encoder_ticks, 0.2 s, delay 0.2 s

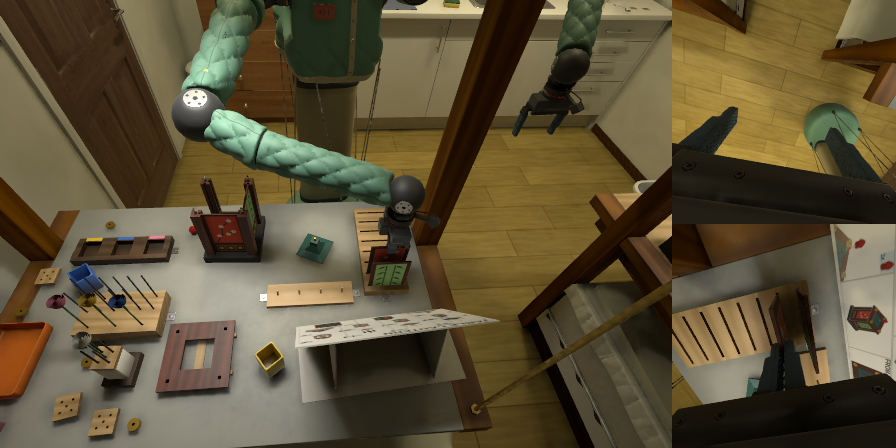R joints 78 18 -96 87 -102 80 -16, 793 82 160, 0 -1 -100, 100 -6 0, 4. L joints 17 108 -39 126 91 -62 28, 479 598 283, 0 0 -100, 0 -100 0, 110. Torso joints 830. Base. Camera 1317 -161 937, -62 10 -78, 12 99 3
2936,2249,959,3034,893,2959,1863,4,2236,3275,1605,3486,3087,1338,2363,110,830,0,0,2048

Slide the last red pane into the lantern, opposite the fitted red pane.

2989,2307,982,3125,934,3004,1887,0,2236,3275,1605,3487,3086,1337,2364,110,831,0,0,2048
